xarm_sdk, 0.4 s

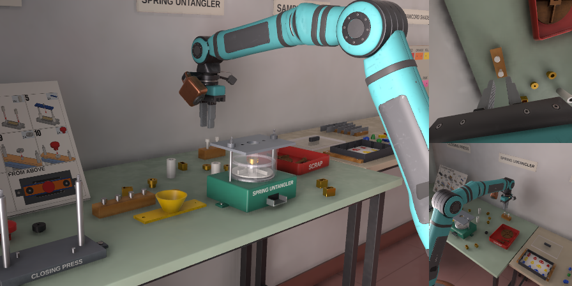R 889 -44 110, 0 1 -100, -100 4 0, 24. Camera -207 982 396, 70 -68 -23, -69 -72 2
arm.set_servo_cartesian([889.1, -43.9, 109.7, 179.9, 0.3, -92.1])
arm.set_gripper_position(182)

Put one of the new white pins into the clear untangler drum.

arm.set_servo_cartesian([887.4, -44.2, 84.6, 179.9, 0.3, -92.1])
